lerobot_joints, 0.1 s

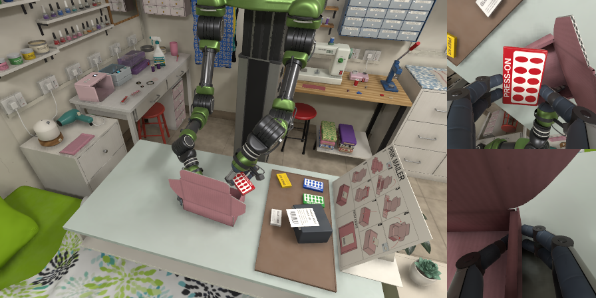R joints -14 23 72 45 -55 66, 741 2 332, 71 9 -70, 13 -99 0, 6, tips 0 -16 144, 12 7 147, -12 7 146. L joints 6 41 82 30 -99 160, 677 208 504, -21 -17 -96, 85 -52 -10, 50, tips 0 34 145, 12 -34 146, -12 -33 146. Torso joints 578. Base. Camera 1283 421 1156, -70 -33 -63, -43 90 2
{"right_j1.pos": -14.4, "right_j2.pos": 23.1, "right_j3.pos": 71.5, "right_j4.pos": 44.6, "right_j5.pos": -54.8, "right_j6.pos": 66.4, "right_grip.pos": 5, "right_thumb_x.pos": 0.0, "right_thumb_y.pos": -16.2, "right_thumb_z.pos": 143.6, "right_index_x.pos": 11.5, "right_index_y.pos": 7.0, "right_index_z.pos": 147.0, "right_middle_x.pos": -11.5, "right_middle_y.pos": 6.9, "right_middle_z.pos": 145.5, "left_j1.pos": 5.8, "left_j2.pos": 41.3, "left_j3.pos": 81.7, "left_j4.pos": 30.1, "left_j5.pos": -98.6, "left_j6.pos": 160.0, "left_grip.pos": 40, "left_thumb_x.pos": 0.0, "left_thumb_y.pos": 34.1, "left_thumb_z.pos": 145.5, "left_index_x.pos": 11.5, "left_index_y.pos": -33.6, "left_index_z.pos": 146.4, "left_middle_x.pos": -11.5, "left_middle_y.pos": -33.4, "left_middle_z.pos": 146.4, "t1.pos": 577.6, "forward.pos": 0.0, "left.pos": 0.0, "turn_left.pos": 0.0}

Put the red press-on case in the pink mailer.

{"right_j1.pos": -14.4, "right_j2.pos": 23.2, "right_j3.pos": 71.2, "right_j4.pos": 44.7, "right_j5.pos": -54.8, "right_j6.pos": 66.2, "right_grip.pos": 0, "right_thumb_x.pos": 0.0, "right_thumb_y.pos": -11.9, "right_thumb_z.pos": 142.2, "right_index_x.pos": 11.5, "right_index_y.pos": 0.2, "right_index_z.pos": 143.7, "right_middle_x.pos": -11.5, "right_middle_y.pos": 5.6, "right_middle_z.pos": 145.1, "left_j1.pos": -0.2, "left_j2.pos": 34.2, "left_j3.pos": 86.2, "left_j4.pos": 24.6, "left_j5.pos": -90.0, "left_j6.pos": 156.0, "left_grip.pos": 28, "left_thumb_x.pos": 0.0, "left_thumb_y.pos": 25.6, "left_thumb_z.pos": 144.2, "left_index_x.pos": 11.5, "left_index_y.pos": -26.0, "left_index_z.pos": 145.4, "left_middle_x.pos": -11.5, "left_middle_y.pos": -25.4, "left_middle_z.pos": 145.4, "t1.pos": 577.5, "forward.pos": 0.0, "left.pos": -0.2, "turn_left.pos": 0.0}
